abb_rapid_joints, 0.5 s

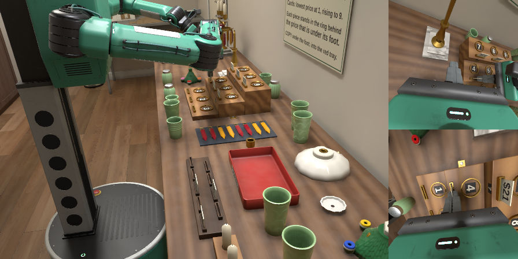R joints 75 -3 -85 78 76 -83 -10, 542 187 860, 0 16 -99, 100 -1 0, 1. L joints 84 83 -95 125 -121 41 -123, 562 356 945, 66 -26 -70, -8 -96 27, 0. Torso joints 598. Base. Camera 304 -1229 1313, 9 89 -46, 99 -14 -6
T_ROB_R: MoveAbsJ [75.3,-2.9,-85.2,78.2,75.8,-82.9,-9.5], vmax, fine, tool0;
T_ROB_R: g_MoveTo 0.6;
T_ROB_L: MoveAbsJ [83.9,82.6,-94.7,125.5,-121.2,41.2,-122.8], vmax, fine, tool0;
T_ROB_L: g_MoveTo 0.0;
Set_torso [598.2];
Set_base [0.0,0.0,0.0];

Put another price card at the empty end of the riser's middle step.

T_ROB_R: MoveAbsJ [75.2,-2.5,-85.2,78.5,75.8,-82.9,-9.6], vmax, fine, tool0;
T_ROB_R: g_MoveTo 0.0;
T_ROB_L: g_MoveTo 0.4;
Set_base [0.1,-0.1,0.0];
